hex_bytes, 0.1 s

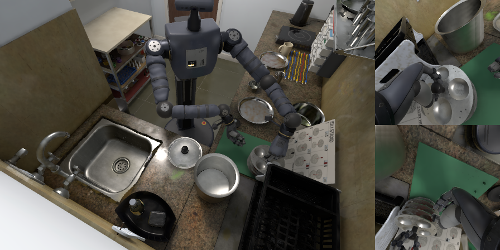R 318 912 533, 73 22 -64, -15 97 17, 11, tips 15 34 124, 20 60 125, 4 60 124, -13 61 121, -27 60 109. L 431 881 441, -1 100 -1, 49 1 87, 18, tips -3 -29 121, 25 -57 123, 11 -68 125, -10 -43 56, -22 -42 51. Base. Camera 1028, 1 81 59, 100 -1 0

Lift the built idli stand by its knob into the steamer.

83080A7A67B18748A9D7D80080080080C80C80D7FF80F80E8008008008008008008098057C77FB7EF79DFE581C8017FE800800800800800800800800800800800800800800800
